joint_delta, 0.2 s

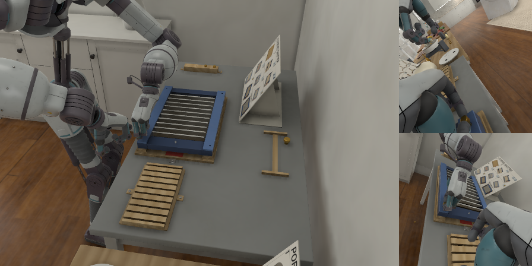R joints 73 107 -91 126 116 -40 -63, 337 -452 992, 0 0 -100, 47 88 0, 29, tips 24 24 134, 24 93 136, 9 55 93. L joints 50 21 -79 117 46 -60 -5, 349 -217 867, 2 -7 -100, 1 100 -7, 1, tips 24 -42 133, 27 -70 135, 9 -55 79. Torso joints 556. Base. Camera 757 -1329 1736, -13 80 -59, 99 16 0

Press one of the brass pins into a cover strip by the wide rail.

R500500500499501500499501t500500500i500501500m500500499 L498500498495498504497499t502490496i502510495m500500500
